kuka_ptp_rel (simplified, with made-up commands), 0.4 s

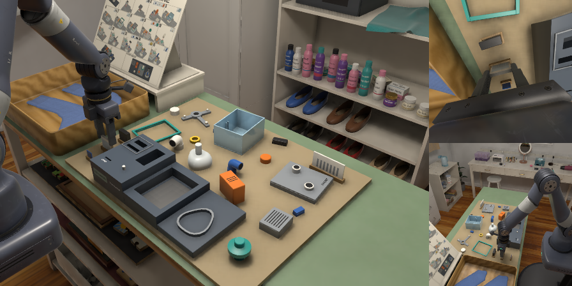R joints -20 40 101 0 38 21, 433 139 64, 0 0 -100, -1 -100 0, 47. Torso joints 537. Base. Camera -80 -790 716, 59 58 -56, 69 -72 -2

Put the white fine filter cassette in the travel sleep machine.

PTP_REL {A1 -0.09, A2 -2.69, A3 -0.20, A4 0.00, A5 2.88, A6 0.09}
GRIP(42.0)
